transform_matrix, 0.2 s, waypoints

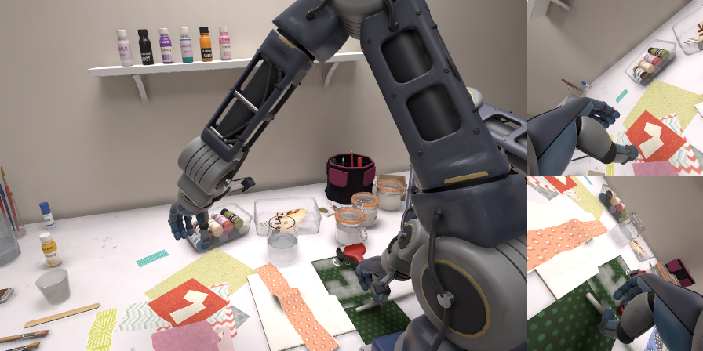R 455 103 782, -2 -2 -100, 99 14 -2, 11, tips 14 23 91, 14 56 91, 5 36 62, -8 34 56. L 559 451 930, -1 0 -100, -87 -50 1, 50, tips 12 -8 105, 18 -70 106, 4 -71 106, -10 -71 102. Camera -9 422 1286, 91 -19 -38, -22 -97 -5
right matrix: -0.143 0.990 -0.015 0.455 0.990 0.142 -0.018 0.103 -0.016 -0.018 -1.000 0.782; gripper: 0.011; thumb: 0.014 0.023 0.091; index: 0.014 0.056 0.091; middle: 0.005 0.036 0.062; ring: -0.008 0.034 0.056
left matrix: 0.501 -0.865 -0.005 0.559 -0.865 -0.501 -0.005 0.451 0.002 0.007 -1.000 0.930; gripper: 0.050; thumb: 0.012 -0.008 0.105; index: 0.018 -0.070 0.106; middle: 0.004 -0.071 0.106; ring: -0.010 -0.071 0.102

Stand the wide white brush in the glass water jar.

right matrix: -0.143 0.990 -0.011 0.456 0.990 0.142 -0.018 0.102 -0.016 -0.014 -1.000 0.779; middle: 0.005 0.037 0.062
left matrix: 0.501 -0.865 -0.005 0.559 -0.865 -0.501 -0.005 0.450 0.002 0.007 -1.000 0.930; index: 0.018 -0.070 0.105; middle: 0.003 -0.071 0.105; ring: -0.011 -0.071 0.102
